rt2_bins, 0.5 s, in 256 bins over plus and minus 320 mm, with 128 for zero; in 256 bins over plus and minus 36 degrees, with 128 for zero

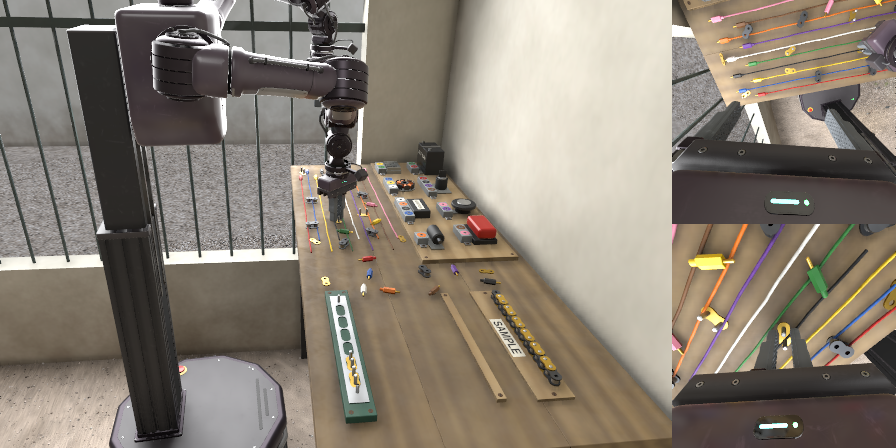R 420 48 18, 0 0 -100, -79 -61 0, 17. L 418 292 289, 0 0 -100, -36 -93 0, 110. Base. Camera 158 -1169 596, 19 88 -44, 98 -20 2

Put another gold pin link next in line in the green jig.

0 128 128 128 128 128 128 255 128 128 128 128 128 128 0 128 128 128
